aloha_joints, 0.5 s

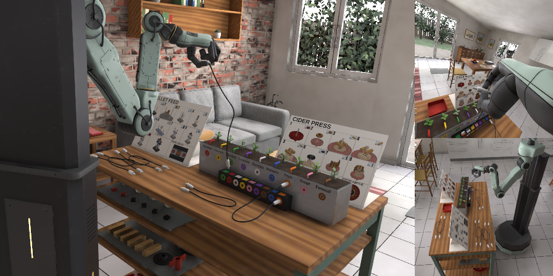R joints 19 30 142 -43 -110 27, 504 -289 1338, 39 -33 -86, 11 -91 40, 0, tips 21 42 128, 25 67 131, 8 54 76, -13 52 67. Torso joints 767. Base. Camera -909 -567 1468, 94 18 -28, 20 -98 5
[0.337, 0.516, 2.484, -0.754, -1.927, 0.471, 0.00, 0.021, 0.042, 0.128, 0.025, 0.067, 0.131, 0.008, 0.054, 0.076, -0.013, 0.052, 0.067, 0.767, 0.000, 0.000, 0.000]

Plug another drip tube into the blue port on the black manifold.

[0.308, 0.546, 2.479, -0.827, -1.926, 0.452, 0.00, 0.023, 0.051, 0.124, 0.027, 0.057, 0.126, 0.008, 0.054, 0.075, -0.013, 0.052, 0.066, 0.767, 0.000, 0.000, 0.000]
